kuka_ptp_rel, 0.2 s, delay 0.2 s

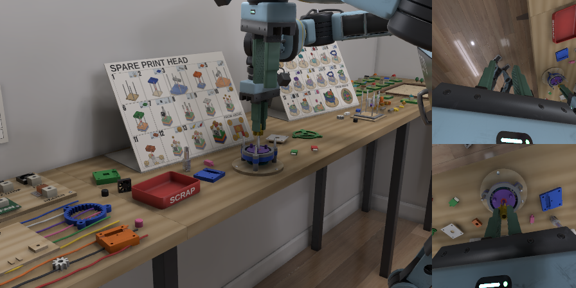R joints 101 13 -90 87 -98 87 100, 483 -8 113, 1 0 -100, 43 90 1, 13. L joints 122 71 -83 114 -78 106 -101, 405 369 301, 0 0 -100, 57 -82 0, 33. Torso joints 465. Base. Camera 271 1126 429, 26 -92 -30, -96 -28 0

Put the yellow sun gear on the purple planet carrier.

R: PTP_REL {A1 -0.23, A2 -0.25, A3 -0.09, A4 -0.66, A5 0.25, A6 0.11, A7 -0.39}
R: GRIP(0.0)
